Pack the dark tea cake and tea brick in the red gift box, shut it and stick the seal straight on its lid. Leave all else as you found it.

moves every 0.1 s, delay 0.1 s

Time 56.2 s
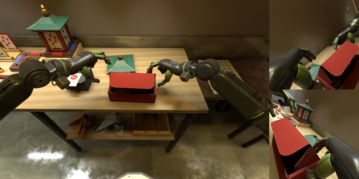C550 R524608360454588510444463574061t515510624i524588625m507584626r490540566l478539560e608591282 L466588350546581536456556430072t515497624i524410626m506410625r491460566l479461559e382585267 E500550

Ri500495500 L528488483514491497500
Ri500494500 L536493491514491497500
Ri500494500 L541497496514491497500
Ri500493500 L542500499512492497500
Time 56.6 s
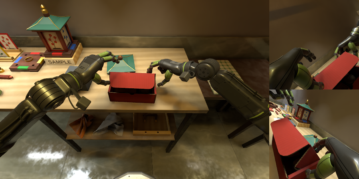C550 R524608361454588510444463574060t515510624i524587625m507584626r490540566l478539560e608591283 L479584345544569558468572438072t515497624i524410626m506410625r491460566l479461559e391601263 E500550

Ri500493500 L540503500510493498500
Ri500493500 L535508502508495499500
Ri500493500 L529512503505497499500
L522516506
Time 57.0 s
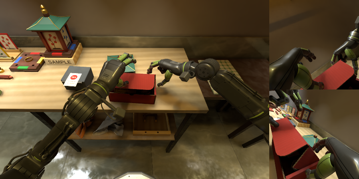C550 R524608360454588510444463574058t515510624i524583625m507584626r490540566l478539560e608591283 L495586346540560570476580445072t515497624i524410626m506410625r491460566l479461559e415619263 E500550

Ri499496500 L518518508
L513516512
L506510517e506499508
Re502497501 L501504516501500500500t501500500e501496510
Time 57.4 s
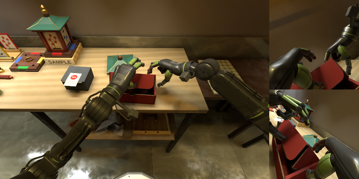C550 R524608361454588510444463574058t515510624i524582625m507584626r490540566l478539560e608591283 L502593351540559570476580446072t514497624i524410626m506410625r491460566l479461559e425623262 E500550

L499501509e500497505
Le500499501
Ri500497500
hold
R500500498 L500500498t499498500
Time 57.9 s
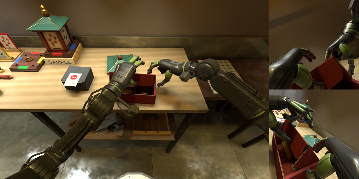C550 R524608361454588510444463574058t515510624i524582625m507584626r490540566l478539560e608590283 L502594354539559571476581446073t516498624i524410626m506410625r491460566l479461559e425622265 E500550

R499502496i500498500 L499503496500502500500
R498504494 L499505495500504500500
R498505493 L499507495t499499500
R498506493 L499508495t498499500
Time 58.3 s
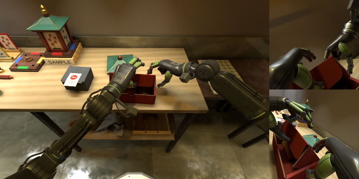C550 R524609360454588510445462574059t515510624i524584625m507584626r490540566l478539560e608590282 L502596353541559569474581447072t516497624i524410626m506410625r491460566l479461559e423622264 E500550

R498506494i500495501 L499508495
R497507494i500494501 L499507495
R497507494 L498506494
R497508494i500493500 L498505493
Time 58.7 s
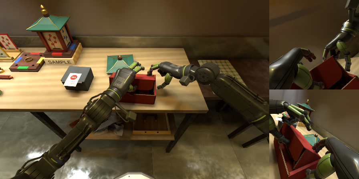C550 R524610358453588511445462574060t515510624i523585626m506584625r490540566l478539560e609591281 L502599351542559569474580447072t515497624i524410626m506410625r491460566l479461559e423623260 E500550

R497508494m500498500 L498504493
R497508495i500493500 L498503494
Rm500497500 L499501496
Ri500493499m500496500 Lt498497501
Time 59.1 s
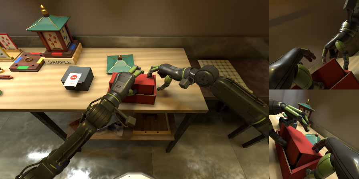C550 R524612357453588511445461574060t515510624i523584626m506585625r490540566l478539560e609592280 L502602349542559569474581447073t515498624i524410626m506410625r491460566l479461559e423624256 E500550

hold
R498504496m500496500 L499499500t499496501
Rm500496500
Lt499495500
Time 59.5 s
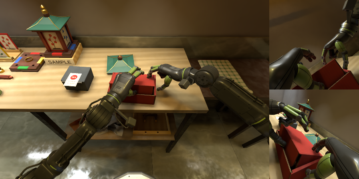C550 R524612357453588511445461574059t515510624i523583625m506585625r490540566l478539560e609592279 L502602348542559569474581447074t515499625i524410626m506410625r491460566l479461559e423624256 E500550

Rm500495500 L499498499t499500500i500504500m500505500
R498505495498501499500 L498492492t500502500i500511500m500512500
R498506493498504499500m500494500 L495486485i500511500m500512500
R498507493499504499500 L482487484501498500500i500511500m500512500
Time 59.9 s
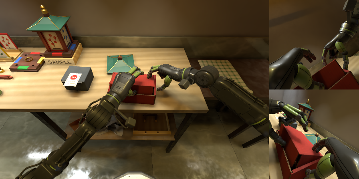C550 R524612357453588511446462575058t515510624i524582625m506585625r490540566l478539560e610592279 L501601347542559569474581447070t515499625i524414626m506415625r491460566l479461559e422624256 E500550

R498508494499503499500i500498500 L467492487501496500500t500502500i500512500m500512500
R499511495m500494500 L456498493500494501500t500501500i500506500m500505500
R499512496i500501501m500493500 L451502498500494501500t500493500i499501499m500501499r499500499e467489478
R499509497i500504500m500492500 L450504501501494500500t500498500i500504500m500504500r499500500e467486477
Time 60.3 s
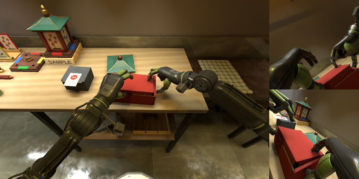C550 R523614355454588514450461577057t515510624i524578625m506586625r490540566l478539560e610594277 L489597342537559572476581446058t515501625i524428626m506429625r491460566l479461559e414622249 E500550

Ri500504500m500491500 L449504503501494500500t500490500i500505500
R499495498498500499500 L449504503501494501500t500490499i500504500
R499485500497501500500m500490499 L450505503501494501500i500502500
R499476508495503504500i500501500 L450505503501494501500t500488500i500501500
